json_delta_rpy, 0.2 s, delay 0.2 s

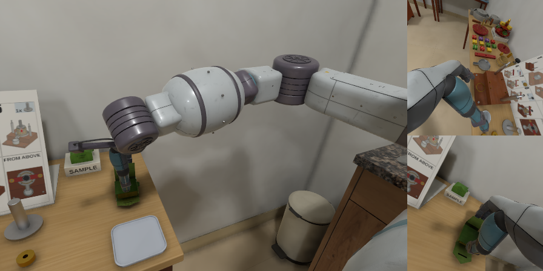R 714 270 63, 9 -2 -100, 98 -19 9, 65, tips 21 15 153, 30 101 155, 6 101 154. L 457 668 220, 69 -28 -67, 0 -92 39, 119, tips 21 13 152, 30 -130 154, 6 -130 154. Camera 193 370 453, 74 -50 -45, -53 -85 8

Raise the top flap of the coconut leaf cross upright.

{"right": {"position": {"x": -12.4, "y": 2.1, "z": -7.0}, "rotation": {"roll": -0.4, "pitch": -2.3, "yaw": 0.0}, "grip": 0.61, "thumb": {"thumb_x": 0.0, "thumb_y": -1.2, "thumb_z": 0.0}, "index": {"index_x": 0.0, "index_y": 2.1, "index_z": 0.0}, "middle": {"middle_x": 0.0, "middle_y": 1.6, "middle_z": 0.0}}}
